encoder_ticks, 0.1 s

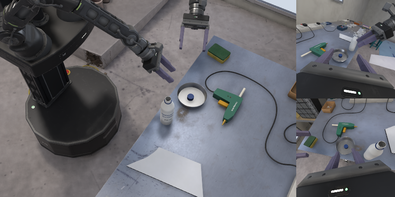R joints -37 43 -17 99 -40 10 -145, 649 55 162, 59 25 -77, 39 -92 0, 46. L joints 19 48 -12 75 64 72 53, 658 222 177, 38 -85 -37, -91 -41 0, 88. Torso joints 560. Camera 1040 -715 1301, -30 46 -84, 84 54 0
1632,2536,1859,3173,1597,2156,399,46,2264,2591,1915,2899,2774,2868,2646,88,560

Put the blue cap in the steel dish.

done
